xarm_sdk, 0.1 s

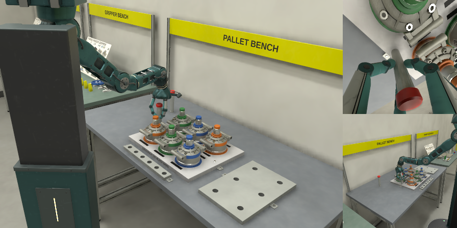R 488 -327 78, -20 11 -97, -86 46 23, 20, tips 0 -19 152, 16 9 152, -15 9 152. Base. Camera -1010 -385 764, 91 0 -41, 1 -100 2
arm.set_servo_cartesian([488.2, -327.4, 77.9, 166.7, 0.2, -118.4])
arm.set_gripper_position(117)
arm.move_thumb(0.0, -19.4, 151.6)
arm.move_index(15.7, 9.1, 151.9)
arm.move_middle(-15.5, 8.9, 151.5)
base.move(0.0, 0.0, 0.0)

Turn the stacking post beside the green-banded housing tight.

arm.set_servo_cartesian([489.6, -328.1, 78.7, 166.9, -0.4, -115.9])
arm.set_gripper_position(43)
arm.move_thumb(0.0, -20.4, 151.6)
arm.move_index(16.7, 9.1, 151.9)
arm.move_middle(-16.5, 8.9, 151.5)
